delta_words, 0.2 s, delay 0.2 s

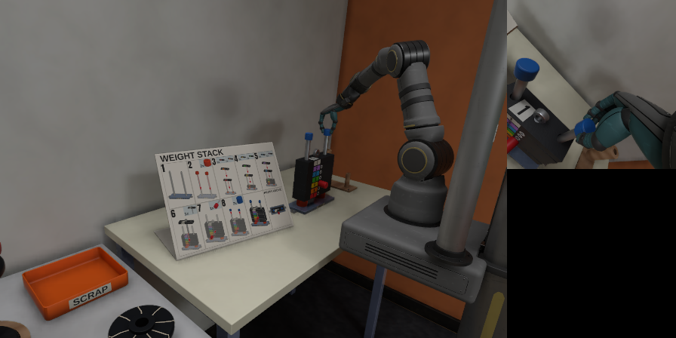R 298 223 1277, 0 100 1, -74 0 68, 20, tips 13 20 105, 18 52 106, 4 53 105. Base. Camera 515, 1 30 96, 100 -5 0

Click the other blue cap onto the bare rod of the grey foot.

R down 6 close 17t506540480i498472486m500489495 B500500500
